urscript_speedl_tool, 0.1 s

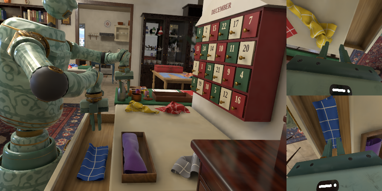R -179 331 822, 9 100 0, 99 -9 11, 14. L -100 250 1247, 8 100 0, -99 8 -10, 34. Base. Camera 1118, 1 21 98, 100 -6 0

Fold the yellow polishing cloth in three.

speedl(in_tool([0.000, 0.000, 0.000, 0.00, 0.00, 0.00]), a=5) # right
rq_move(222) # right
speedl(in_tool([0.072, 0.013, 0.001, 0.00, 0.00, 0.00]), a=5) # left
rq_move(177) # left
set_base([0.016, 0.069, 0.00])
